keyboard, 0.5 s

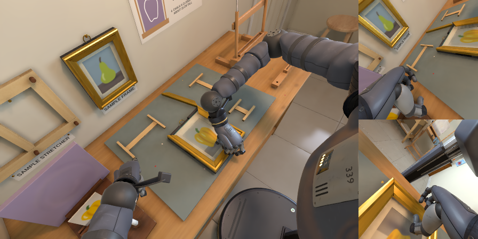R 115 660 318, -15 97 -18, 76 0 -65, 21, tips 17 22 107, 17 70 108, 7 45 63, -10 42 56, -22 42 51. L -191 582 189, 0 100 0, 35 0 -94, 25, tips 16 -19 107, 17 -75 108, 6 -44 74, -10 -40 66, -21 -39 60. Base. Camera 691, -9 80 59, 99 11 0

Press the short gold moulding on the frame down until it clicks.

R> a14 r10 w12 z5 index 0 4 0 middle 0 0 10 ring 0 -1 8 little 0 -1 6
